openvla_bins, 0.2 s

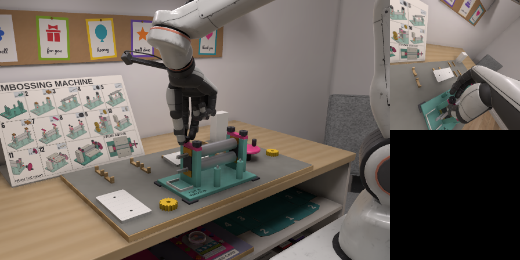R -27 11 919, 0 96 28, 31 -27 91, 28, tips 21 42 176, 33 91 178, 9 91 178, -14 57 94, -30 55 85. Base. Camera 415, 2 -96 -27

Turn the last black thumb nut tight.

129 128 128 128 58 109 51 128 128 128 128 128 128 128 128 128 128 128 128 128 128 128 128 128 128
